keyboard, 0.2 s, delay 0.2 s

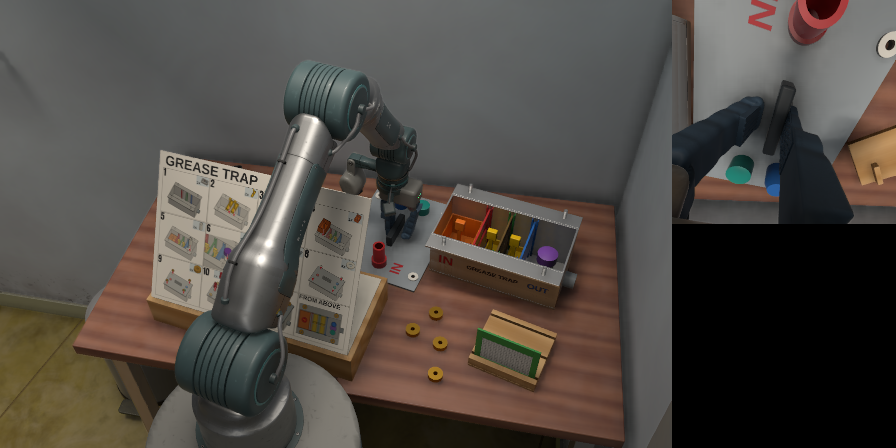R 60 1175 1117, 0 100 0, -90 0 44, 24. Base. Camera 1197, -4 72 69, 100 6 0

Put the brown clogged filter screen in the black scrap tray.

> r31 s1
